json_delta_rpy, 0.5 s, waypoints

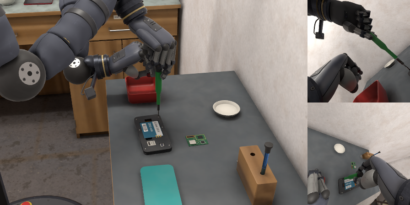R 460 -41 1020, -4 -11 -99, 93 -38 1, 3, tips 17 34 124, 16 59 125, 6 45 63, -10 43 56, -22 42 50. L 460 76 962, 84 25 -49, -51 3 -86, 0, tips 21 -44 80, 18 -48 125, 6 -43 74, -10 -40 67, -22 -39 60. Base. Camera 509 -868 1489, -6 83 -56, 100 7 -1

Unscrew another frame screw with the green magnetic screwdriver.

{"right": {"position": {"x": 0.1, "y": 0.0, "z": 2.2}, "grip": 0.00, "thumb": {"thumb_x": 1.3, "thumb_y": 19.0, "thumb_z": -7.0}, "index": {"index_x": 2.4, "index_y": -16.9, "index_z": -6.5}, "middle": {"middle_x": 0.0, "middle_y": 0.1, "middle_z": 0.0}, "ring": {"ring_x": -0.3, "ring_y": -0.6, "ring_z": -0.2}, "little": {"little_x": 0.4, "little_y": 0.0, "little_z": 0.0}}, "left": {"position": {"x": 0.2, "y": -0.1, "z": -0.1}, "thumb": {"thumb_x": 0.1, "thumb_y": 0.3, "thumb_z": -0.5}, "index": {"index_x": -0.4, "index_y": 0.3, "index_z": -0.3}, "middle": {"middle_x": 0.0, "middle_y": 0.2, "middle_z": 0.5}, "ring": {"ring_x": 0.0, "ring_y": 0.0, "ring_z": -0.1}, "little": {"little_x": 0.3, "little_y": -0.2, "little_z": 0.1}}, "base": {"forward": 0.2, "left": -0.1, "turn_left": 0.0}}
